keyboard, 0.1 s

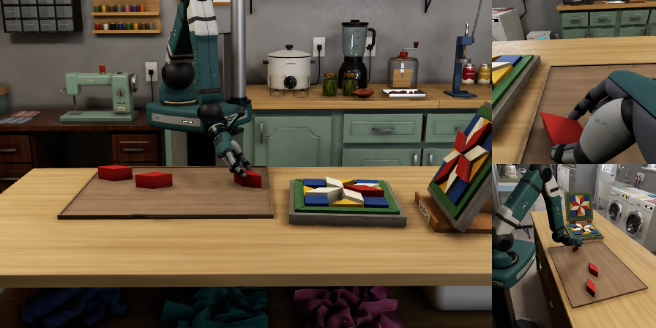R -3 457 1536, 64 73 -22, -32 0 -95, 22, tips 15 20 125, 15 71 125, 7 43 69. Base. Camera 506, 0 27 96, 100 1 0

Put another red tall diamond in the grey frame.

> r4 q1 j1 x15
